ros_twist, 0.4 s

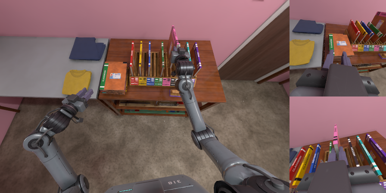R 684 -267 296, 93 -14 -35, -17 -99 -4, 12. L 495 273 255, 83 -34 -44, -37 -93 0, 28. Base. Camera 215 -8 789, 36 -5 -93, -14 -99 0

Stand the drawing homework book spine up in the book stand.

right_twist: {linear: {x: 0.014, y: -0.004, z: -0.034}, angular: {x: -0.10, y: 0.03, z: 0.00}}
right_gripper: {position: 0.000}
left_twist: {linear: {x: 0.000, y: 0.000, z: 0.000}, angular: {x: 0.00, y: 0.00, z: 0.00}}
left_gripper: {position: 0.028}
cmd_vel: {linear: {x: 0.000, y: 0.000}, angular: {z: 0.000}}
